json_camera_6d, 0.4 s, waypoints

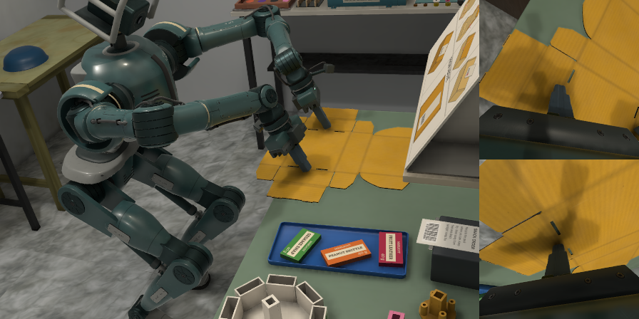R 165 17 1377, 54 78 33, 53 -61 59, 0. L 243 -101 1540, 54 78 32, -13 45 -88, 0. Base. Camera 1529, -14 -83 -53
{"right": {"position": [0.165, 0.017, 1.377], "rotation": [-0.657, 0.146, 0.739, 0.526, -0.614, 0.589], "gripper": 0.000}, "left": {"position": [0.243, -0.101, 1.540], "rotation": [0.833, -0.432, -0.346, -0.134, 0.450, -0.883], "gripper": 0.000}, "base": [0.000, 0.000, 0.000]}

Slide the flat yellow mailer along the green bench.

{"right": {"position": [0.152, 0.022, 1.381], "rotation": [-0.662, 0.137, 0.737, 0.531, -0.608, 0.590], "gripper": 0.000}, "left": {"position": [0.229, -0.096, 1.546], "rotation": [0.844, -0.417, -0.338, -0.129, 0.453, -0.882], "gripper": 0.000}, "base": [0.000, 0.000, 0.000]}
